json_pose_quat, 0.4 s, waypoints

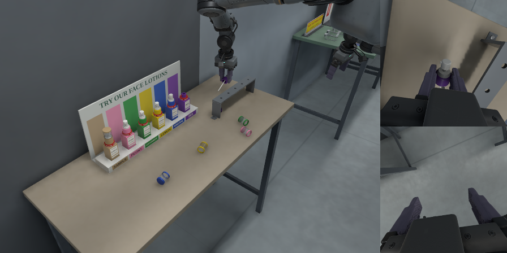R 300 -238 933, 19 -6 -98, 25 -96 11, 94. L 506 246 897, 7 -10 -99, -80 -60 1, 29. Base. Camera -647 919 1611, 73 -31 -60, -39 -92 0
{"right": {"position": [0.300, -0.238, 0.933], "rotation": [0.042, 0.986, 0.133, 0.091], "gripper": 0.094}, "left": {"position": [0.506, 0.246, 0.897], "rotation": [0.032, 0.893, -0.446, 0.053], "gripper": 0.029}, "base": [0.000, 0.000, 0.000]}

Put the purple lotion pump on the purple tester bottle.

{"right": {"position": [0.299, -0.238, 0.933], "rotation": [0.043, 0.986, 0.133, 0.091]}, "left": {"position": [0.486, 0.294, 0.927], "rotation": [0.183, 0.869, -0.352, 0.294], "gripper": 0.019}}
